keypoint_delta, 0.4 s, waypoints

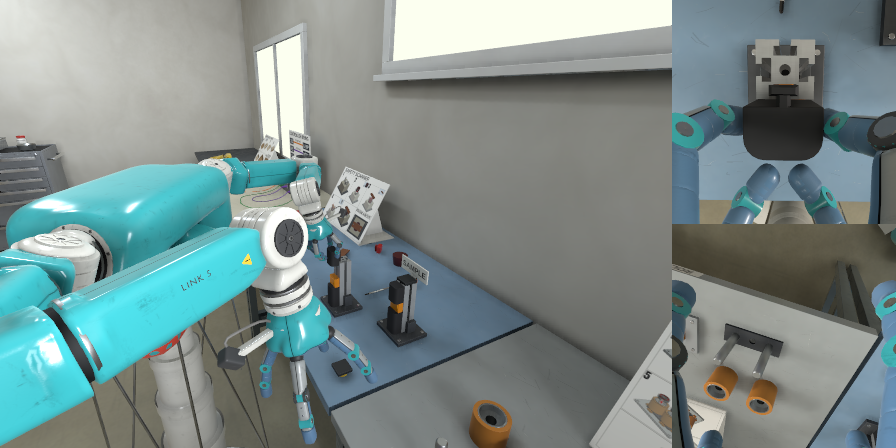R -26 361 337, 24 97 -5, 8 3 100, 126, tips 0 -73 123, 72 0 123, 0 72 123, -72 0 123. L -31 458 897, 25 96 13, 92 -19 -34, 33, tips 0 33 123, 34 0 123, 0 -13 117, -13 0 117. Base. Camera 1450, 0 37 93, 100 0 0

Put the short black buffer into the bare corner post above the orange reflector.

R501500500 L499511501488502504516497494t500483494i476500491m500500499r500500499 B500500500
